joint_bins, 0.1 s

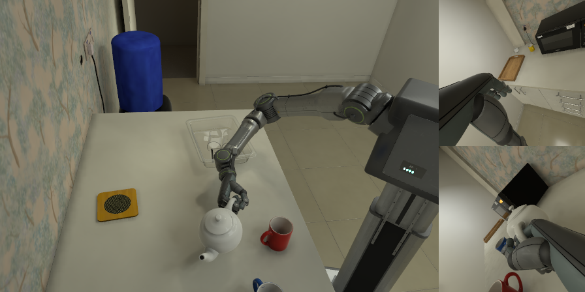R joints -21 60 103 152 -41 -15, 433 -432 135, 11 98 -14, 99 -12 -4, 0, tips 41 78 121, 24 52 78, 6 48 77, -11 41 63, -26 45 65. L joints 22 136 124 119 -53 37, 447 405 533, 0 0 -100, -100 0 0, 114, tips 18 13 147, 25 -124 148, 5 -124 149, -15 -125 145, -33 -123 122. Torso joints 931. Camera 1137 -98 994, -66 -44 -61, -59 80 6

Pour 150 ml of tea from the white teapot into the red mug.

128 128 128 128 128 128 0 128 128 128 128 127 127 128 128 127 128 129 128 128 128 128 128 128 128 128 128 128 255 128 128 128 128 128 128 128 128 128 128 128 128 128 128 128 128
